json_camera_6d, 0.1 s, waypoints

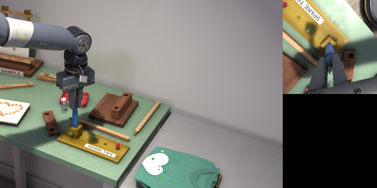R -211 33 1274, -10 85 52, -78 26 -57, 12. Camera 850, 11 -85 -52
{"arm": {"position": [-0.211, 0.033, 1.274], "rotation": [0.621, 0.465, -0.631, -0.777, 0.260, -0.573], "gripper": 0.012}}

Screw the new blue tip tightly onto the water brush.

{"arm": {"position": [-0.211, 0.034, 1.273], "rotation": [-0.228, 0.489, -0.842, -0.968, -0.204, 0.143], "gripper": 0.000}}
